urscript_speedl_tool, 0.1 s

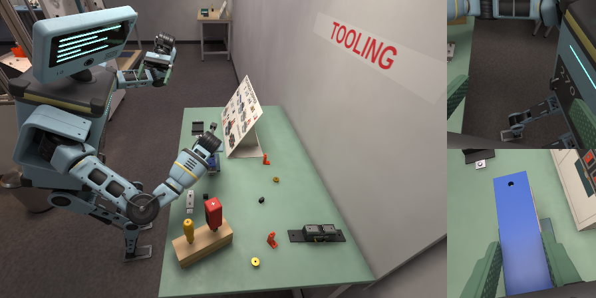R -55 646 729, -5 74 67, 100 0 7, 43. L -304 375 877, -20 52 -83, -98 -11 17, 110. Base. Camera 1590, 1 66 75, 100 -1 0

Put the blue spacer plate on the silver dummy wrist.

speedl(in_tool([-0.013, 0.001, 0.015, 0.00, 0.00, 0.00]), a=5) # right
rq_move(178) # right
speedl(in_tool([0.000, 0.000, 0.000, 0.00, 0.00, 0.00]), a=5) # left
rq_move(0) # left
set_base([0.000, 0.000, 0.00])
